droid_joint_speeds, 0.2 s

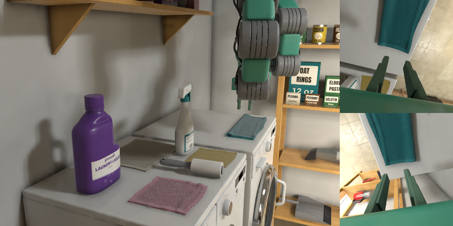R joints 65 -62 55 108 135 126 -21, 108 -464 134, 0 0 -100, 100 3 0, 35. L joints -74 -35 52 89 51 -136 37, 102 -114 133, 1 0 -100, -100 -4 -1, 35. Torso joints 526. Base. Camera -215 1291 471, 42 -87 -24, -90 -43 -1

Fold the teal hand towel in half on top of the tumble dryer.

done
